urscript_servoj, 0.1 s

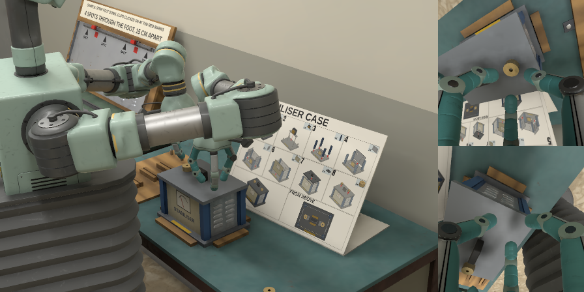R joints 98 18 -99 113 -115 96 50, 408 -24 167, 0 1 -100, -97 -26 0, 42, tips 0 -29 147, 25 14 146, -25 15 147. L joints 65 38 -54 131 -146 134 147, 389 132 182, 7 -19 -98, -36 91 -20, 38, tips 0 27 147, 23 -13 146, -24 -14 146. Torso joints 378. Base. Camera -61 -1397 909, 30 86 -41, 94 -35 -3
servoj([1.7089, 0.3177, -1.7284, 1.9800, -2.0067, 1.6810, 0.8777]) # right
rq_move(180) # right
set_thumb([0.000, -0.029, 0.147]) # right
set_index([0.025, 0.014, 0.146]) # right
set_middle([-0.025, 0.015, 0.147]) # right
servoj([1.1327, 0.6683, -0.9479, 2.2942, -2.5479, 2.3407, 2.5599]) # left
rq_move(186) # left
set_thumb([0.000, 0.027, 0.147]) # left
set_index([0.023, -0.013, 0.146]) # left
set_middle([-0.024, -0.014, 0.146]) # left
set_torso([0.378])
set_base([0.000, 0.000, 0.0000])

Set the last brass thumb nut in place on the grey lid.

servoj([1.6875, 0.5263, -1.8054, 2.0641, -2.0520, 1.6310, 0.7600]) # right
rq_move(179) # right
set_index([0.025, 0.015, 0.147]) # right
servoj([1.0677, 0.6543, -0.9833, 2.2838, -2.6083, 2.2854, 2.5704]) # left
set_base([0.000, 0.000, -0.0005])
